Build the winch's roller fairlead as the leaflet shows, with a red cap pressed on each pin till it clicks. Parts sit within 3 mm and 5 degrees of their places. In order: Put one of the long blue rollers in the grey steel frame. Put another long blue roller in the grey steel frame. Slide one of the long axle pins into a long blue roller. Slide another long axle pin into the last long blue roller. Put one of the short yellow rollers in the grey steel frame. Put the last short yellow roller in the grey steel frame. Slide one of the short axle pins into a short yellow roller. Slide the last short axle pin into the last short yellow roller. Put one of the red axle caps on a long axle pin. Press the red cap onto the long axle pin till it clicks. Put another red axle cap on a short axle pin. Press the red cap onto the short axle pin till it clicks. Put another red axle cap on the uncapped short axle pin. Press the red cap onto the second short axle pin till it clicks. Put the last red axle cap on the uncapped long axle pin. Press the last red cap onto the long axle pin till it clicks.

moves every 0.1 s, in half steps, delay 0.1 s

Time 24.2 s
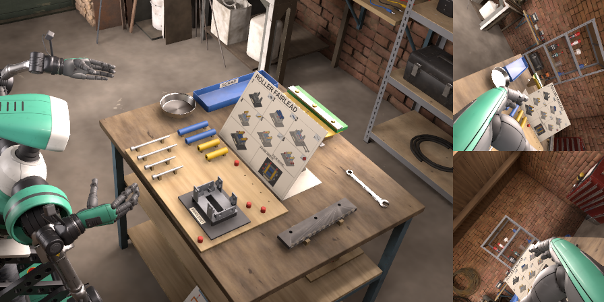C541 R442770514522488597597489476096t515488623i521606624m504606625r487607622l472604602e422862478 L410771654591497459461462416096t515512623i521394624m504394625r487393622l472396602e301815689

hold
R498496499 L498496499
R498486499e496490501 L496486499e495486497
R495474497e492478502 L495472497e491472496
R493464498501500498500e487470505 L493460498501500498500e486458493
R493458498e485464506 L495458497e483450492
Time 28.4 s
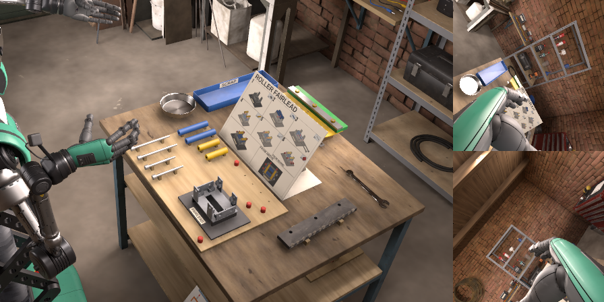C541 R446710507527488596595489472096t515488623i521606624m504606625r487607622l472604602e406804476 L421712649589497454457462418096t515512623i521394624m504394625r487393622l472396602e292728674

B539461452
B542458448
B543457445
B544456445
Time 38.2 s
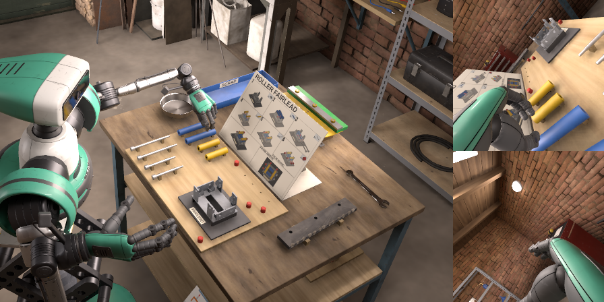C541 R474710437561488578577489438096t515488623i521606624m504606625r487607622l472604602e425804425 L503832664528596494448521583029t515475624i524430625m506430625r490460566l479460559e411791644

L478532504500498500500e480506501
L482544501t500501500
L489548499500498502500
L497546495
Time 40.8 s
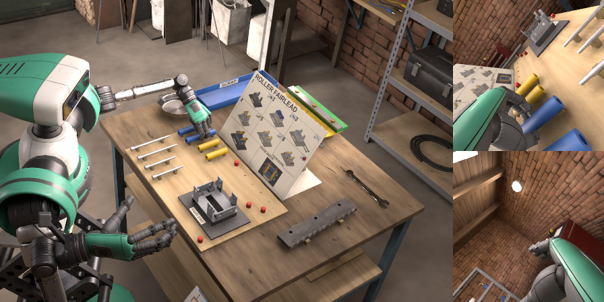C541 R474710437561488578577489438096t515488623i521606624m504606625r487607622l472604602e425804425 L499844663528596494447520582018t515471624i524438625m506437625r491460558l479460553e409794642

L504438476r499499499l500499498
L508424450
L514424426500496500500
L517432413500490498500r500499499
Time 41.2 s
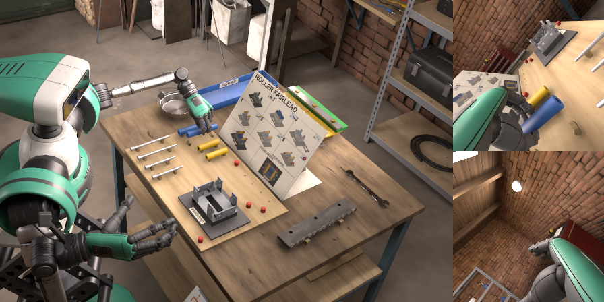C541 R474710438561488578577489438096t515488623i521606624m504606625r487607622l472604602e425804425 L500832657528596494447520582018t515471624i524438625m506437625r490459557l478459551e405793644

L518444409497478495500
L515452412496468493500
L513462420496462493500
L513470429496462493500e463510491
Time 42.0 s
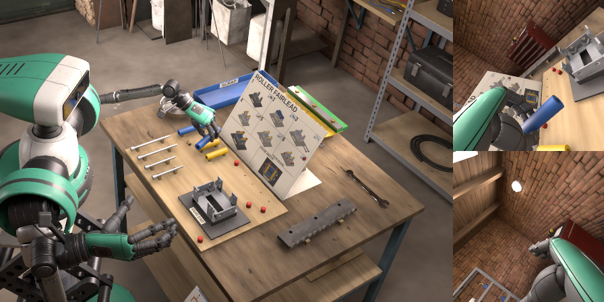C541 R474710438561488578577489438096t515488623i521606624m504606625r487607622l472604602e425804425 L506816626535593507419527551018t515471624i524438625m506437625r490458556l478458551e390797641

L512484433496460493500
L514486434498460490500
L514490434498460492500
L512492435498460492500e540560438
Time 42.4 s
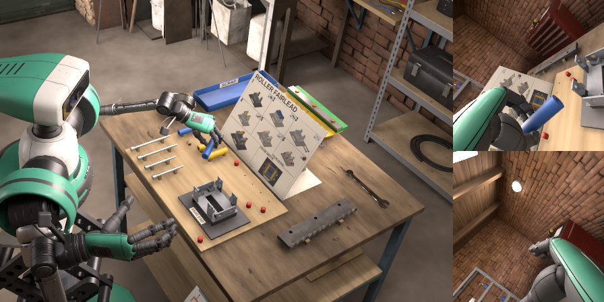C541 R474710437561488578577489438096t515488623i521606624m504606625r487607622l472604602e425804425 L509813612537592515409533527018t515471624i524438625m506437625r490458556l478458551e392804635

L512494435498460492500t501481494r500499499
L514500434498460492500
L514502434498460492500
L514506434498460492500
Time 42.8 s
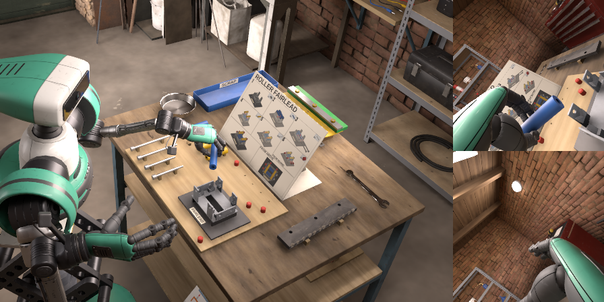C541 R474710437561488578577489438096t515488623i521606624m504606625r487607622l472604602e425804425 L511812599537590523407538500018t515471624i524438625m506437625r490457556l478458551e401815622

L514508434500460492500
L514512434500460492500
L512514435498460492500
L512516435498462492500e549506432
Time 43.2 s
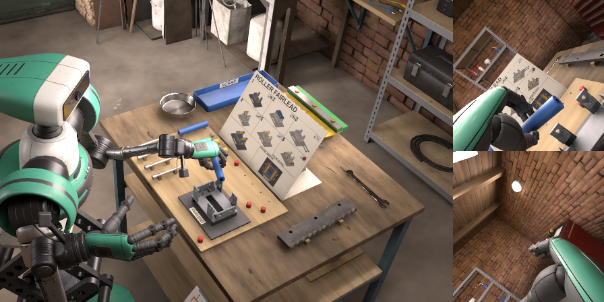C541 R474710437561488578577489438096t515488623i521606624m504606625r487607622l472604602e425804425 L514814586534589532413543474018t515471624i524438625m506437625r490457556l478458551e410822605

L512526435499462494500e555494457
L514536441500466494500e555488473
L509544461499476496500e530492482
L504542483500488498500
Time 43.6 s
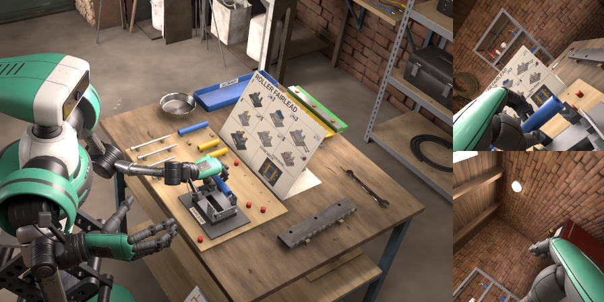C541 R474710437561488578577489438096t515488623i521606624m504606625r487607622l472604602e425804425 L516820574530587539424546454018t515471624i524438625m506437625r490457556l478458551e420822594

L501528496
hold
hold
hold
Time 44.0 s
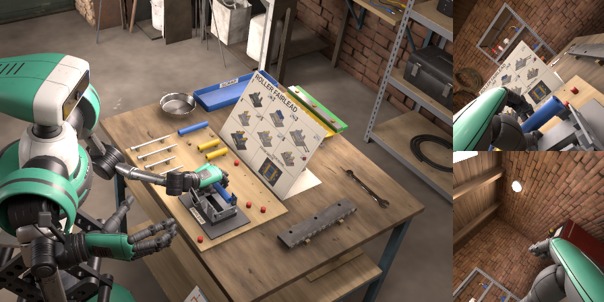C541 R474710437561488578577489438096t515488623i521606624m504606625r487607622l472604602e425804425 L516825573529587540426546451018t515471624i524438625m506437625r490457556l478458551e421822592

L503510503500496500500
L507520504500492500500
L505524505
L501522506
L499524504502500501500
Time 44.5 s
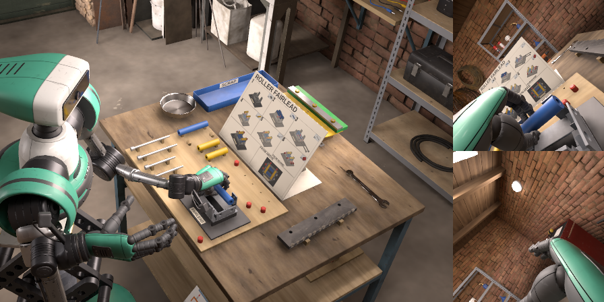C541 R474710437561488578577489438096t515488623i521606624m504606625r487607622l472604602e425804425 L517828573527587541428546449018t515471624i524438625m506437625r490457556l478458551e421822591

L500528500507500504500
L502528500510500506500
L504524499507500504500
L504514499
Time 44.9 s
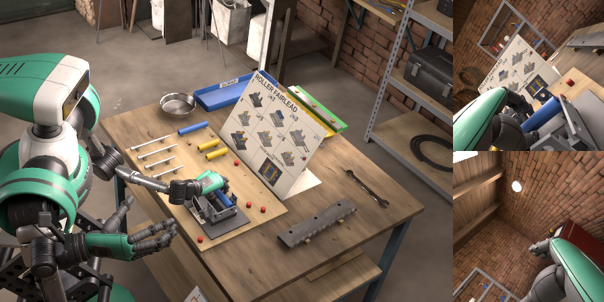C541 R474710437561488578577489438096t515488623i521606624m504606625r487607622l472604602e425804425 L517833574525586544427547450018t515471624i524438625m506437625r490457556l478458551e420822591

L500506500
L498500500500500500500
hold
hold
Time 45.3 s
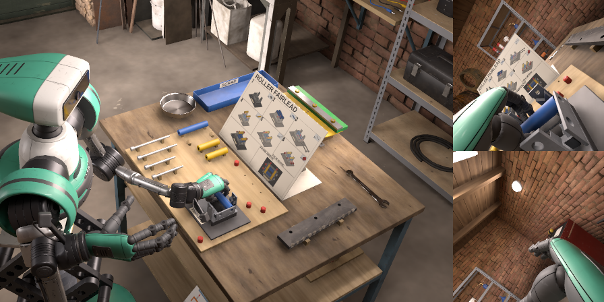C541 R474710437561488578577489438096t515488623i521606624m504606625r487607622l472604602e425804425 L517835574524586545426547451018t515471624i524438625m506437625r490457556l478458551e420822591

L500500500t501490498i499505499m500504499
Lt501500500i500501500m500501500
Lt500501500i500499500m500499500
Lt500501500i500499500m500498500
L500500500t500502500i500498500
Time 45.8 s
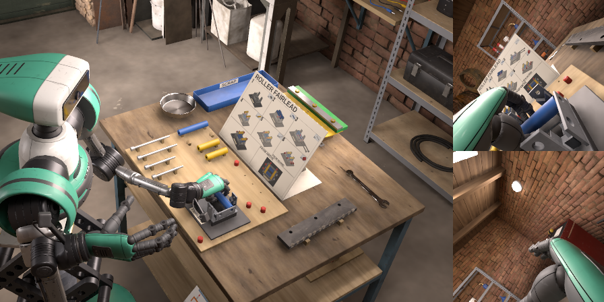C541 R474710437561488578577489438096t515488623i521606624m504606625r487607622l472604602e425804425 L517835574524586545426547451023t515473624i524436626m506435625r490457556l478458551e420822591

Lt500502500i500497500m500497500
Lt500503500i500497500
Lt500502500i500496500m500497500r500501502l500501502
Lt500501500r500502506l500502505
Lr500501504l500501504
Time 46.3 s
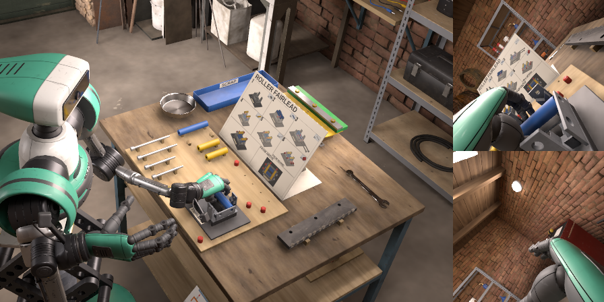C541 R474710437561488578577489438096t515488623i521606624m504606625r487607622l472604602e425804425 L517835574524586545426547451029t515476624i524431626m506432625r490458557l478459552e420822591

Lr500503504
Lr500501505l500500502
hold
Lr500499503
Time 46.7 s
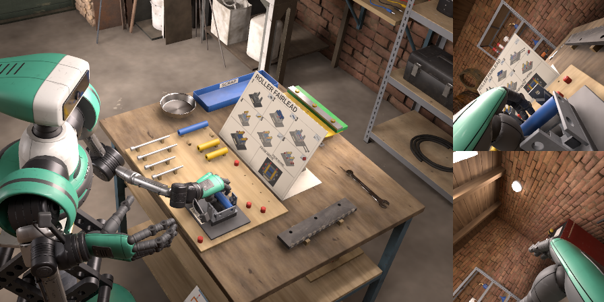C541 R474710437561488578577489438096t515488623i521606624m504606625r487607622l472604602e425804425 L517835574524586545426547451030t515476624i524430626m506431625r490460564l478460556e420822591

Ll501500502
L498496500r500500501
L493484496
L485466491t500502500i500498500m500497500l500500501
L482442488l500501501
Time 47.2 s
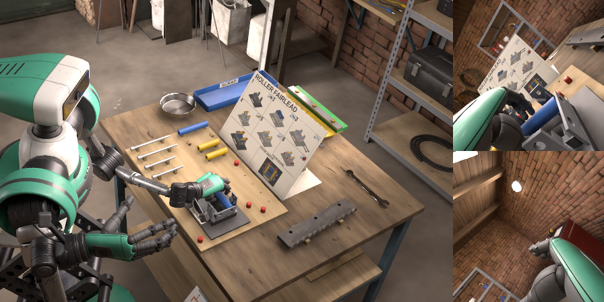C541 R474710437561488578577489438096t515488623i521606624m504606625r487607622l472604602e425804425 L517834574524586545426547451030t515476624i524430626m506431625r490460566l479460558e420822591

L482426492498502500500e515496500
L484428517496506509500e514494515
L485442545495512520500
L486468568494518526500
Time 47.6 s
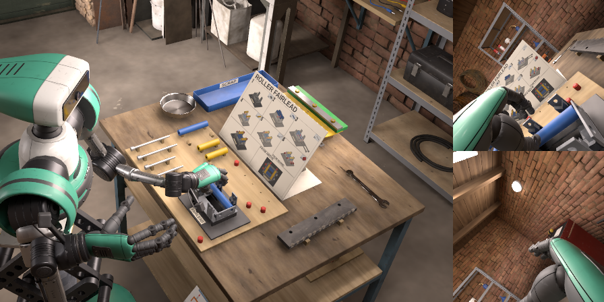C541 R474710437561488578577489438096t515488623i521606624m504606625r487607622l472604602e425804425 L513821573523587544425545452034t514478624i524429626m506428625r490460566l479461559e422821591

L484490576493520529500
L483502579491522531500
L483502579491522531500
L483504579493522531500
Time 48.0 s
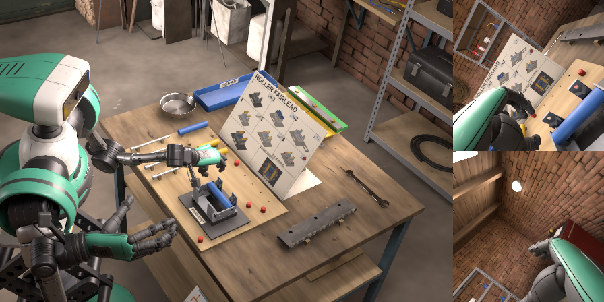C541 R474710438561488578577489438096t515488623i521606624m504606625r487607622l472604602e425804425 L510818587511592537412526461034t514478624i524429626m506428625r490460566l479461559e420821600

L481504579493522531500
L482506581491524529500
L480506584490526527500e484482552
L479506586491530523500
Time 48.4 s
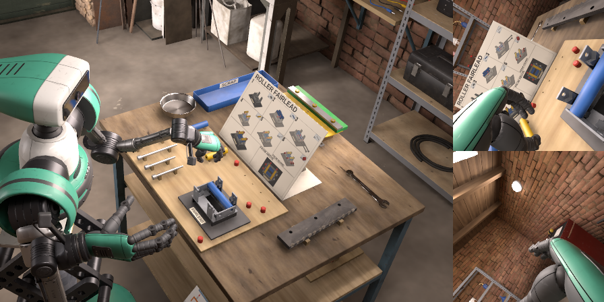C541 R474710437561488578577489438096t515488623i521606624m504606625r487607622l472604602e425804425 L506819603496595532403505476034t514478624i524429626m506428625r490460566l479461559e417818609

L477506588492532518500
L477508588491534513500
L477508586489536507500
L476506585488536501500
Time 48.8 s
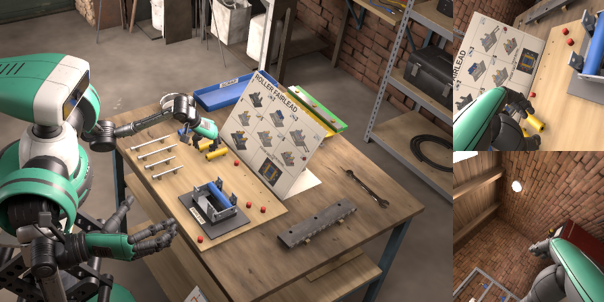C541 R474710437561488578577489438096t515488623i521606624m504606625r487607622l472604602e425804425 L502821621490596528401490498034t514478624i524429626m506428625r490460566l479461559e412815619

L475506581489536497500
L476504576487536491500
L478506574487536489500
L479504569488534486500
